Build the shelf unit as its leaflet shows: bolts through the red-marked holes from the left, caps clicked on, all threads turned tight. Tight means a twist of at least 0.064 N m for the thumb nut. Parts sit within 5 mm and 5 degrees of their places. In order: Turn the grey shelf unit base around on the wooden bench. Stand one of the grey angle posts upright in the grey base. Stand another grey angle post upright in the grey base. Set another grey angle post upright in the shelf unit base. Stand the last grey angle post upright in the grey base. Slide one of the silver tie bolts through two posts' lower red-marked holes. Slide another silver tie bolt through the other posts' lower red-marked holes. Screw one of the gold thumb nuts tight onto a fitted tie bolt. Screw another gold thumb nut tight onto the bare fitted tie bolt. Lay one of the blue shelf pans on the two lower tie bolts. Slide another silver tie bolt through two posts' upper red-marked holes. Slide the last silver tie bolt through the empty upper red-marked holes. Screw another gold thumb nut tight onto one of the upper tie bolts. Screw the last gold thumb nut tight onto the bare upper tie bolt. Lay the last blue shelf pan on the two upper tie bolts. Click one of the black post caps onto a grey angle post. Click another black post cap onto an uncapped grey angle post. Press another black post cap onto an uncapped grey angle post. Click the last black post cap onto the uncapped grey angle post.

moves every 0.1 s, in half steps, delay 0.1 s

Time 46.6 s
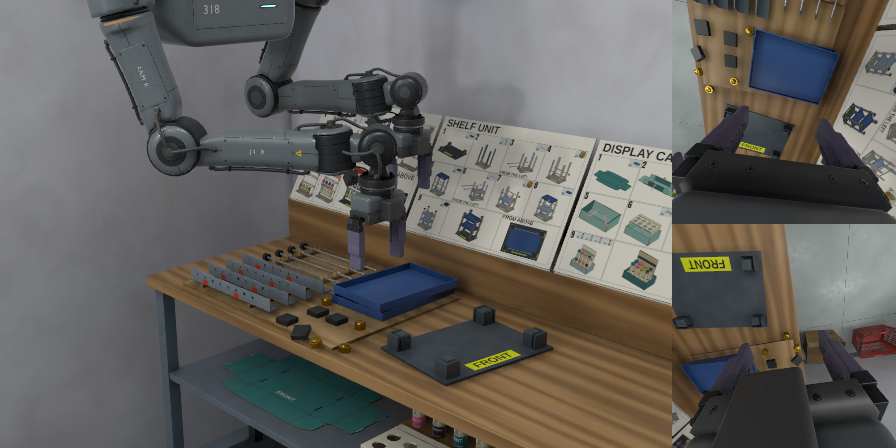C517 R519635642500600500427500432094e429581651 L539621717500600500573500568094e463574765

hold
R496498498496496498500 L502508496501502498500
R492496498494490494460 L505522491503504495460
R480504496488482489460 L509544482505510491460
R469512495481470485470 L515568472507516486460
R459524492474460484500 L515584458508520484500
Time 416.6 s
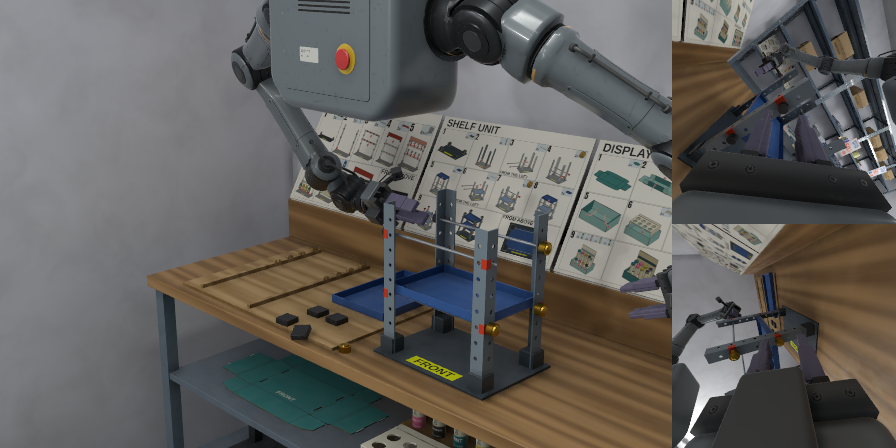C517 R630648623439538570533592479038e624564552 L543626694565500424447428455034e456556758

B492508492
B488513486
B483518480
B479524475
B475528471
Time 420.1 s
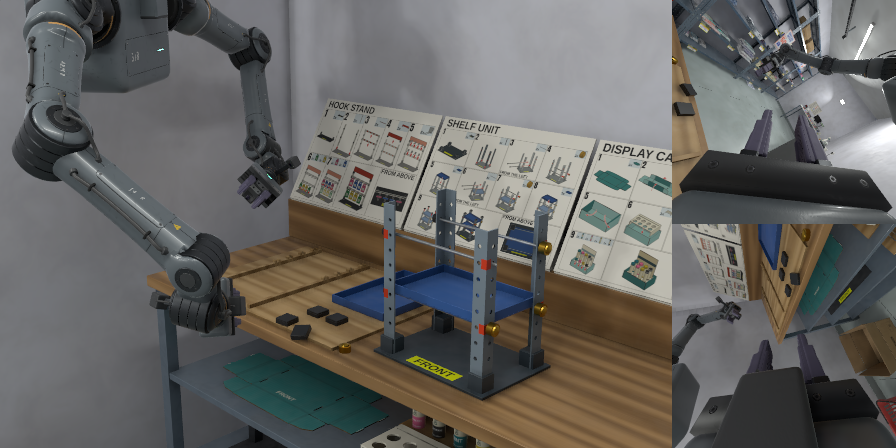C517 R454648619513538592505592461038e396564577 L452626731485500401431428511034e445556839

R514512496491492484500
R522520496484486471500
R530528495478480461500
R537532499473474456500
R541534504471470457500
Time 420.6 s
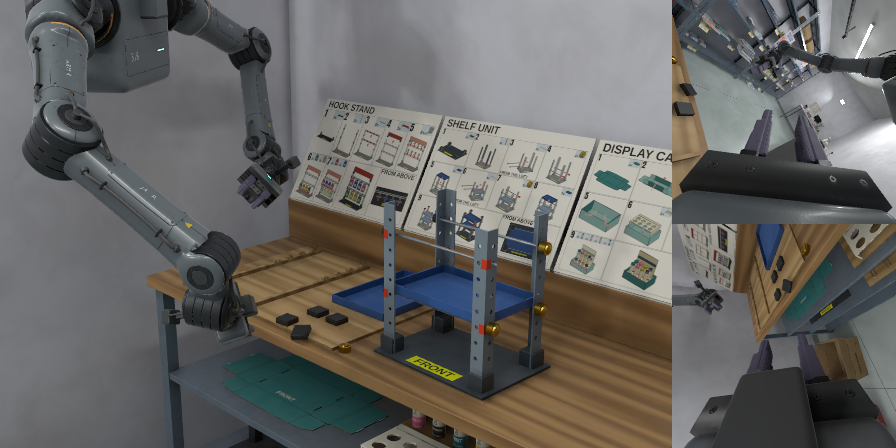C517 R461654618512549586538578450038e401564578 L452626731485500401431428511034e445556839

R540534510469468456500
R540532514469468456500
R542528520469466461500
R544526523469462464500
R546526529469460464500
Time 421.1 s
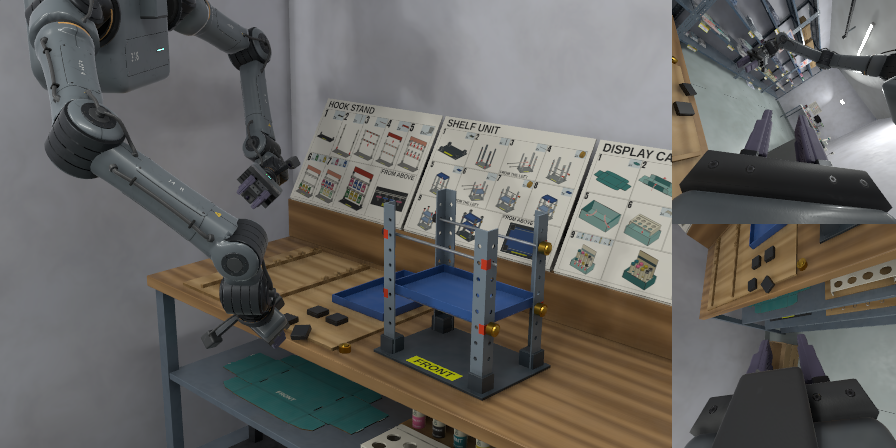C517 R471662622509567574576543451038e407564580 L452626731485500401431428511034e445556839

R543524534469460465500
R542522540467458469500
R545520544468456472500
R547518548468454474500
R544518550467454476500
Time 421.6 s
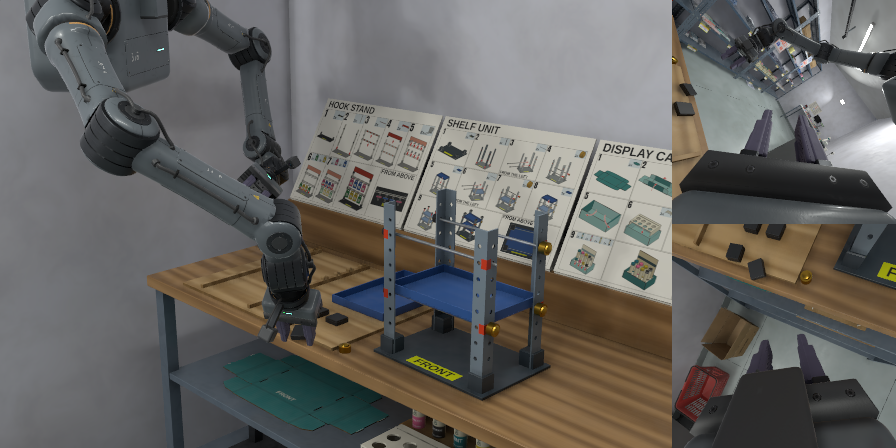C517 R485669634505585552599502486038e422564588 L452626731485500401431428511034e445556839

R544516555466452478500
R543512559466452482500
R544510562467450485500e576490565
R542508561468450488500
R539506559466450491500
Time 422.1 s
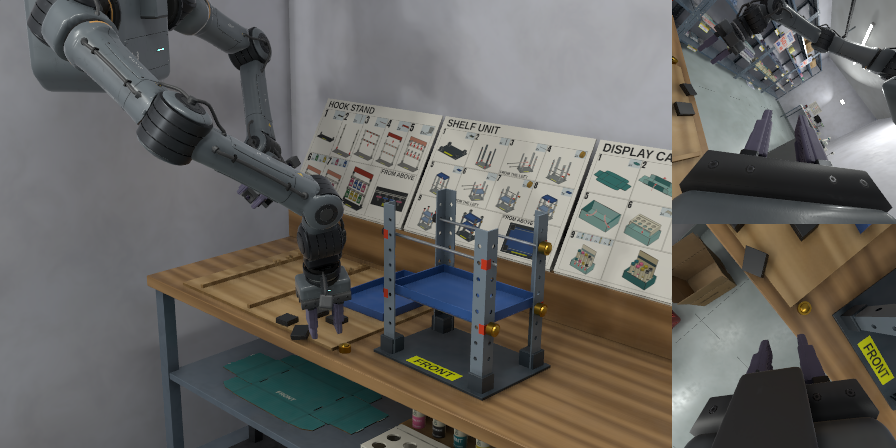C517 R497672650503597525593489535038e441563604 L452626731485500401431428511034e445556839

R534506559467450494500
R528510549470454498500
R520514535473462499500
R509524516484480501500
R501534503
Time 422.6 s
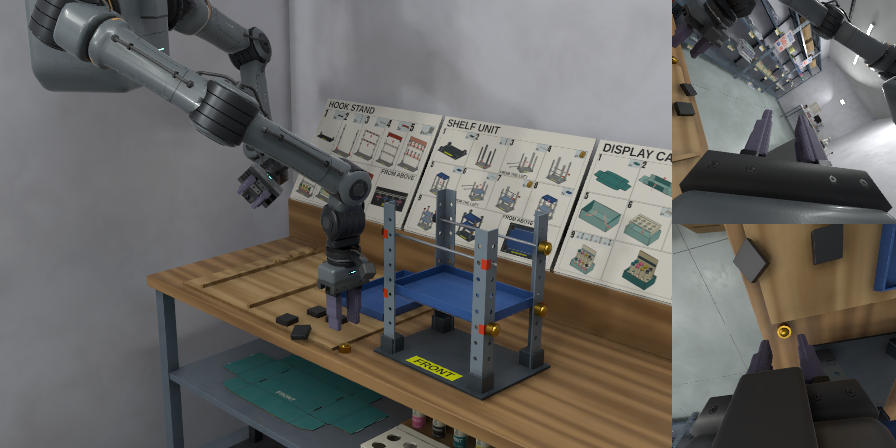C517 R504675662500600501574499568038e454562625 L452626731485500401431428511034e445556839

R498524499
R499508502500500500500
hold
hold
R501512498
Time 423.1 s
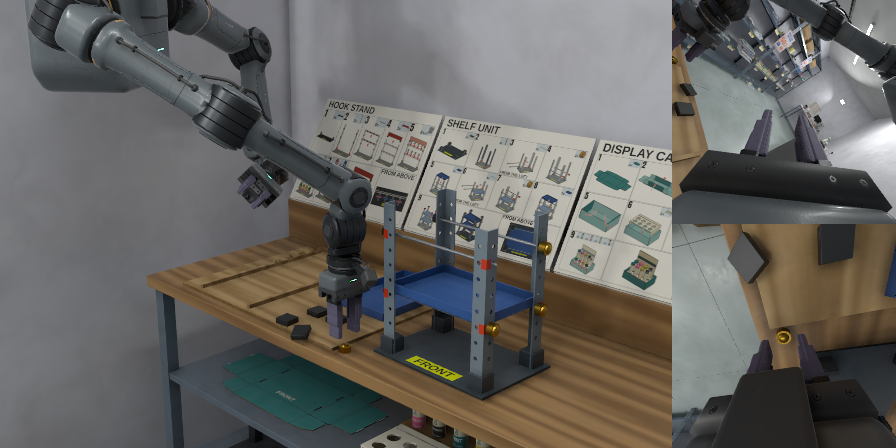C517 R504679662500600500573500568038e454564631 L452626731485500401431428511034e445556839

R501522498
R500530500
R498530499498500499500
R500526500
R500522500
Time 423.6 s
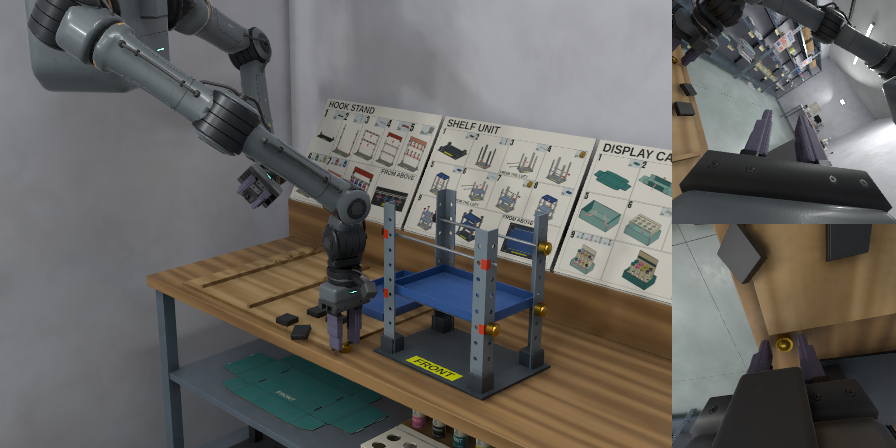C517 R504686661500600500573500568038e453568636 L452626731485500401431428511034e445556839

R500512500
hold
R501500498
hold
hold
hold
R500500500500500500462
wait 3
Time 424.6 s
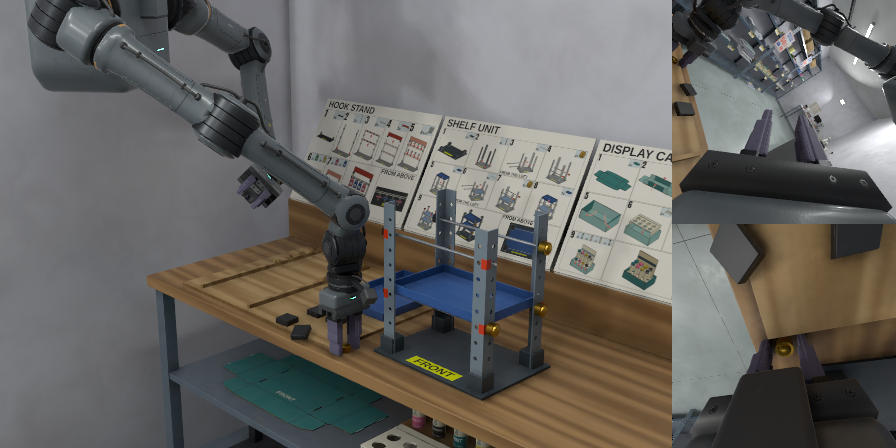C517 R504688661500600499573500568038e453570639 L452626731485500401431428511034e445556839

hold
hold
hold
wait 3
R500482500 L500500500502500510500
R500464500 L500498500503500520500
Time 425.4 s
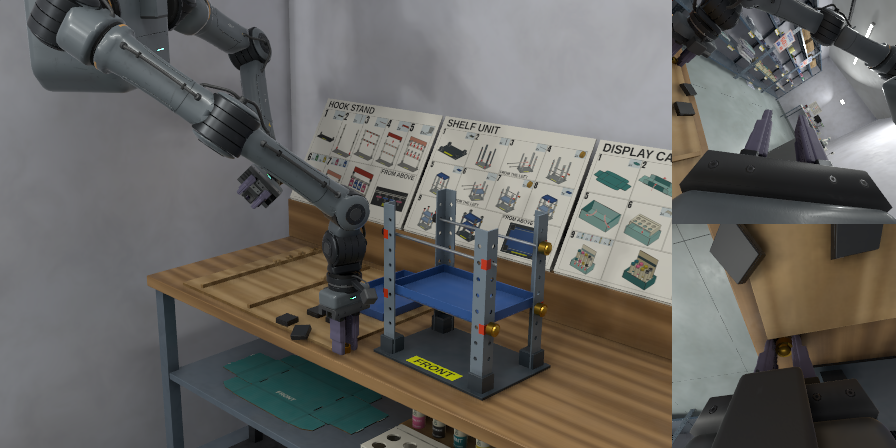C517 R504688661500600499573500568024e453570639 L452626731485500401432427511034e445556839

R501444498503498499500 L504496497506500535500
R496436498510494498500 L505498498508500549500
R486448488524486492500 L506498497509500557500
R471470478540476485500 L506498494509500559503
R458476469548472478500e424482361 L506498494511500560500
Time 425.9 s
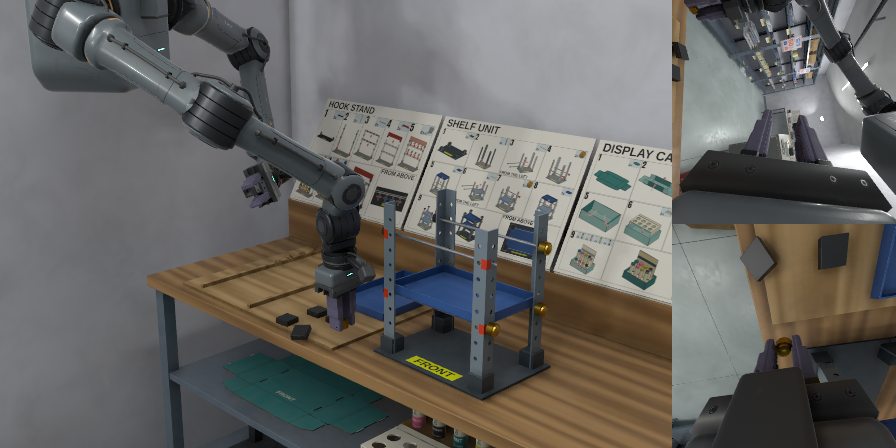C517 R502674660505599512567488573024e452562619 L453626731485500401468405505034e443557840

R449474464549470476500 L507500495510500562500
R446468460548470473500 L509500496510500562500
R443464454549470472500 L509498496511500560500
R438460447548470469500 L510498494509500559500
R434456445546470468500 L510500494508498561500
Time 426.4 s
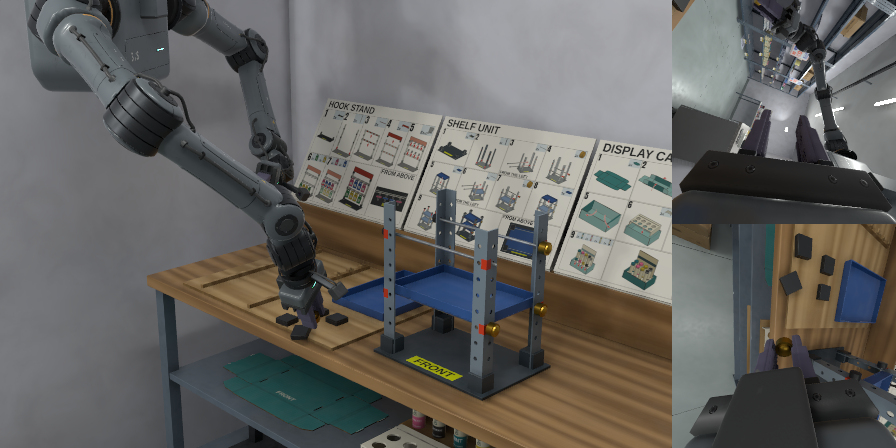C517 R487665649517581556537442572024e428557587 L455625729484501401526404495037e442558840

R429450442546472468500 L508500493510498562500
R425446440545472467500 L508500493510500562500e504504497
R424438437544474464500 L510500494508500561500
R423430437544476464500 L511500492508500561500
R421424440543478466500 L508500493510500562500
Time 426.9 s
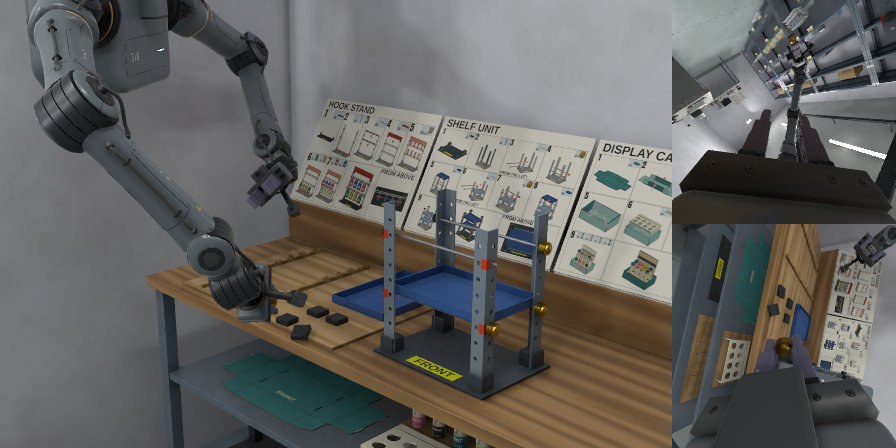C517 R466647631518540590493410542024e404552573 L458625727484501401579440487037e442560839

R423418453542482468500 L508502493510500562500
R435418486540488467500 L511502492509498559500
R450424517537492468500 L509502491509498559500
R472450532528496476500 L510500494508500561500
R493478535516500486500 L511500492508500561500
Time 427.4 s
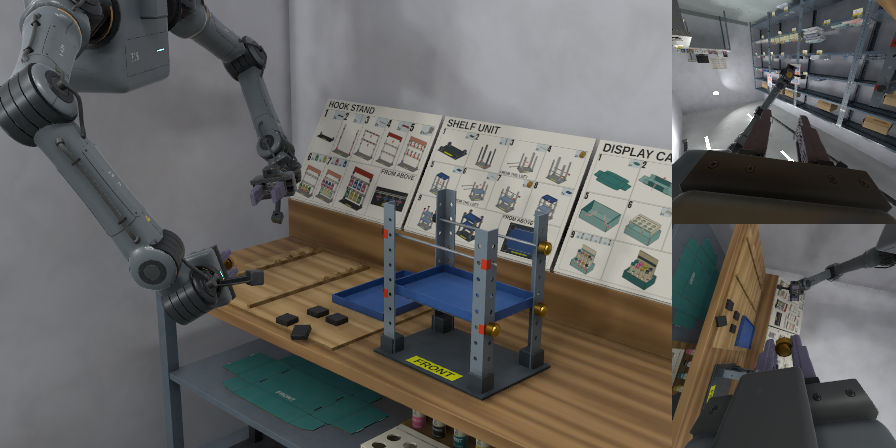C517 R451628628515506599465407511024e393549570 L461626725485501401598490485037e441562838

R501494523507500495500 L509502491508500561500
R500500509503500499500 L507502490510500562500e501508494
L507502488508500561500e503506495
L508500489509498559500
L506502489508498558500
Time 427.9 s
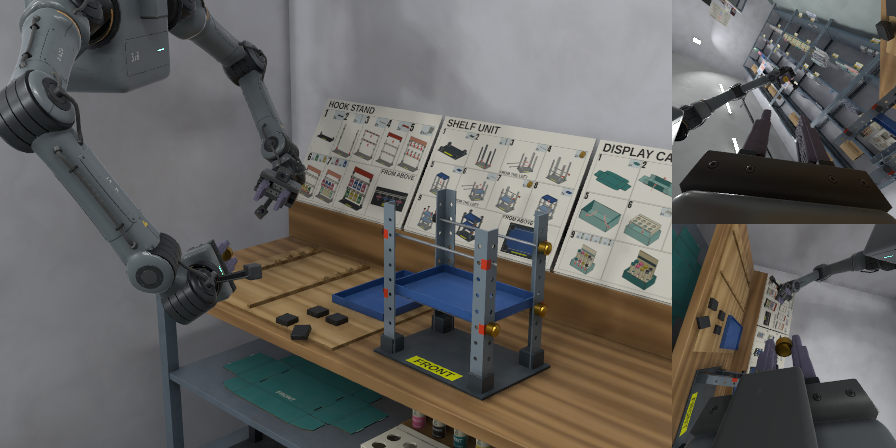C517 R451626632515500599462408506024e391552571 L463626722485500401587548487037e441565837

L504502488508500554500
L501502489506500540500
L500500491503500524500
L498500495501500512500
hold
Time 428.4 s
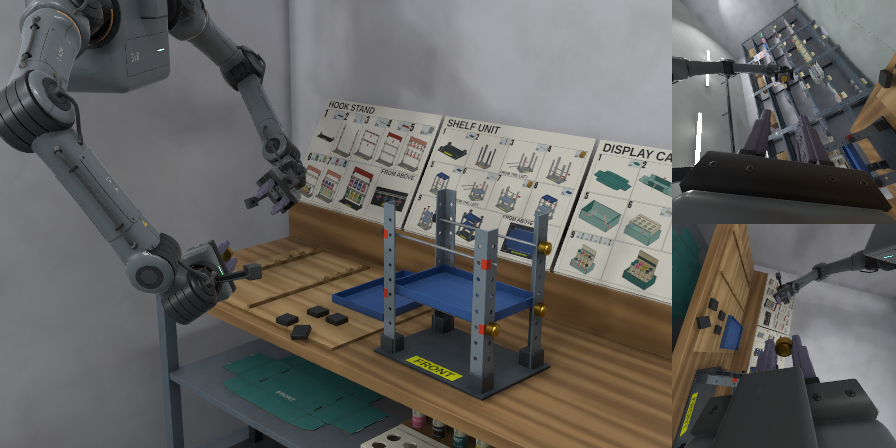C517 R451626632515500599462408506024e391552571 L463627719485500401562578491037e440568835

L500500500500500500500
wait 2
B502496504
B505490510
B508483516
B511477522
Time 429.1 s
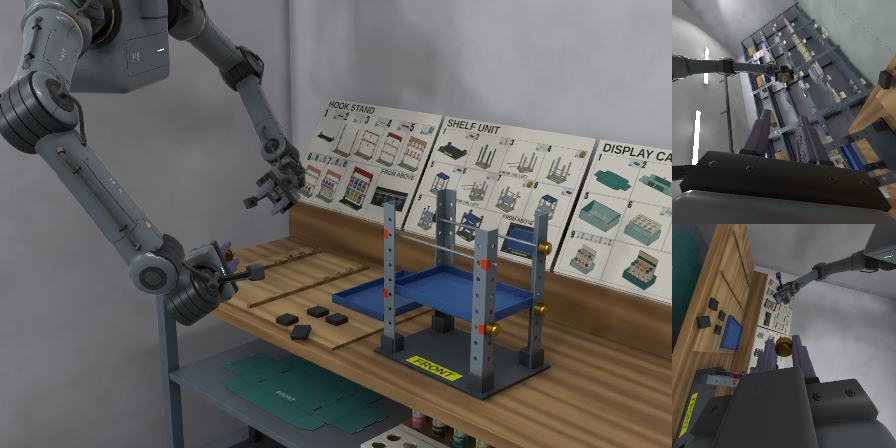C517 R452627631514500599462408505024e394552569 L464627719487500401562578492037e439568834

L501498498 B515471529
B518465535
B521459540
B524454545
B526451549
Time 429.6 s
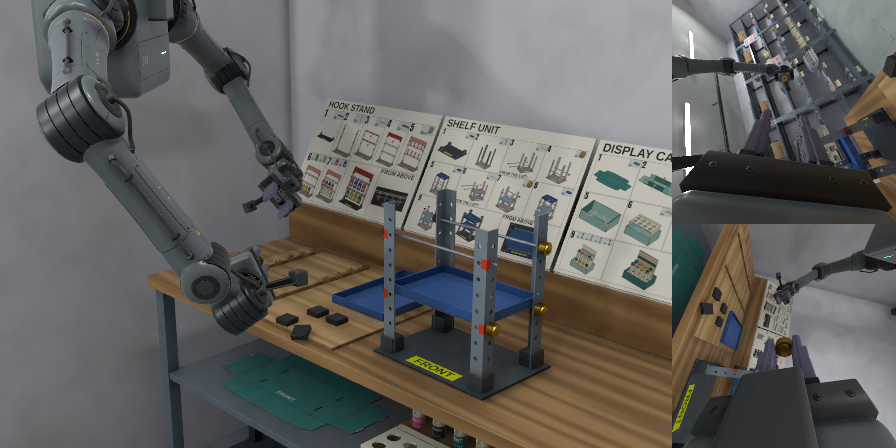C517 R467626621502500600461408501024e417552553 L469626710499500400563578499037e430568821

B528447553
R500500500 B530444556
B531442559
B533440561
B533439561
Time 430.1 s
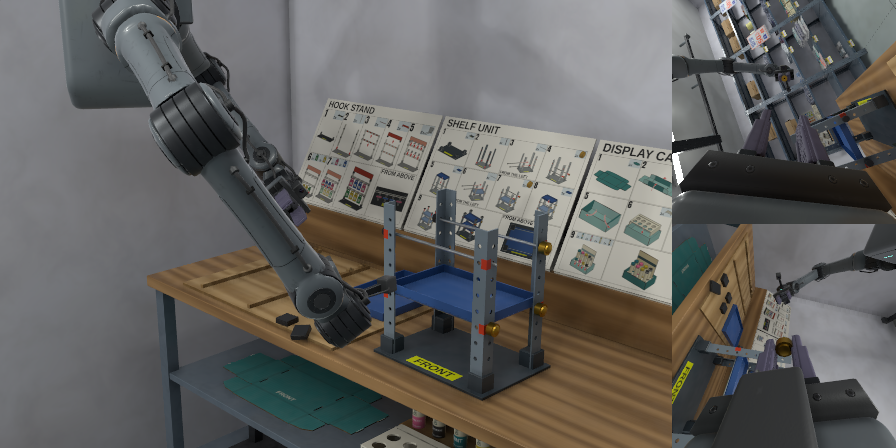C517 R500626608479500598462408492024e472552528 L481626694522500402561578514037e416568790

B533439561
B533439561
B533440561
B531442558
B529445555
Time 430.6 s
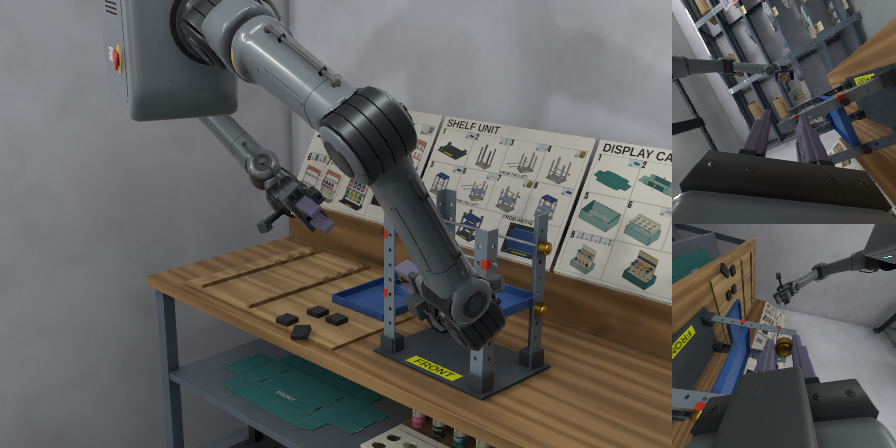C517 R532626602458500591465408484024e516552519 L495626682542500409557578526037e412568766

B527448552
B526452549
B523456544
B520461538
B517467533
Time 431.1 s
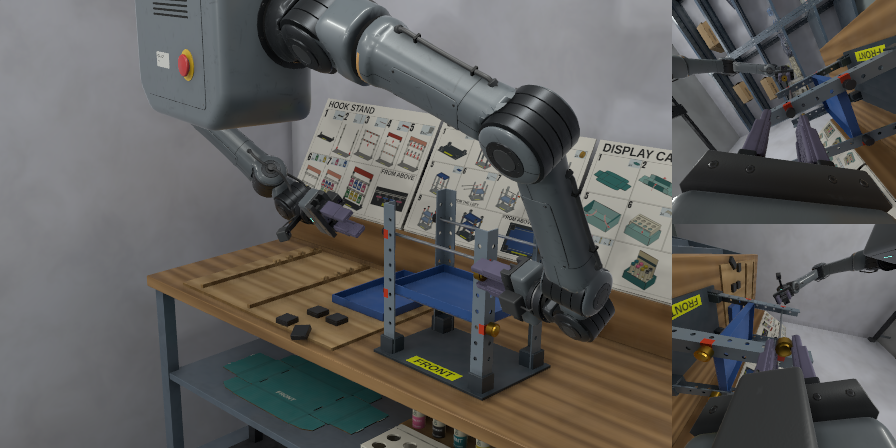C517 R565626604440500580469408477024e570552519 L512626674560500420550578538037e412568736

B514473527
B510479521
B507485515
B504492508
hold
